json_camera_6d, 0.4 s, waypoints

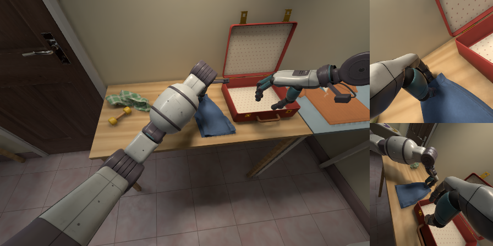R 323 -85 593, -14 50 86, -77 -60 22, 44, tips 21 26 153, 30 90 155, 6 91 154. L 76 -141 817, 0 60 80, 12 80 -59, 16, tips 21 -38 153, 30 -75 155, 6 -73 155. Base. Head -6 54. Camera 600, 0 -59 -81
{"right": {"position": [0.323, -0.085, 0.593], "rotation": [-0.625, 0.626, -0.467, -0.768, -0.600, 0.224], "gripper": 0.044, "thumb": [0.021, 0.026, 0.153], "index": [0.030, 0.090, 0.155], "middle": [0.006, 0.091, 0.154]}, "left": {"position": [0.076, -0.141, 0.817], "rotation": [0.993, -0.098, 0.067, 0.119, 0.796, -0.594], "gripper": 0.016, "thumb": [0.021, -0.038, 0.153], "index": [0.030, -0.075, 0.155], "middle": [0.006, -0.073, 0.155]}, "base": [0.000, 0.000, 0.000], "head": [-0.104, 0.942]}

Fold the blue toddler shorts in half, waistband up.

{"right": {"position": [0.323, -0.086, 0.593], "rotation": [-0.625, 0.626, -0.467, -0.768, -0.599, 0.224], "gripper": 0.045, "thumb": [0.021, 0.025, 0.153], "index": [0.030, 0.090, 0.154], "middle": [0.006, 0.091, 0.154]}, "left": {"position": [0.076, -0.138, 0.818], "rotation": [0.993, -0.096, 0.068, 0.118, 0.797, -0.592], "gripper": 0.001, "thumb": [0.021, -0.044, 0.153], "index": [0.030, -0.065, 0.154], "middle": [0.006, -0.064, 0.154]}, "base": [0.000, 0.000, 0.000], "head": [-0.105, 0.942]}
